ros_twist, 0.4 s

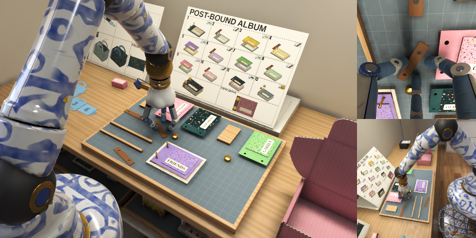R 535 81 42, 0 0 -100, 85 -53 0, 32, tips 0 -24 147, 21 12 147, -21 12 146. Base. Camera -47 -367 658, 65 43 -63, 55 -83 0

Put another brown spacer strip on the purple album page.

twist: {linear: {x: -0.001, y: 0.000, z: -0.011}, angular: {x: 0.00, y: 0.00, z: 0.00}}
gripper: {position: 0.032}
thumb: {thumb_x: 0.000, thumb_y: 0.000, thumb_z: 0.000}
index: {index_x: 0.000, index_y: 0.000, index_z: 0.000}
middle: {middle_x: 0.000, middle_y: 0.000, middle_z: 0.000}
cmd_vel: {linear: {x: 0.000, y: 0.000}, angular: {z: 0.000}}
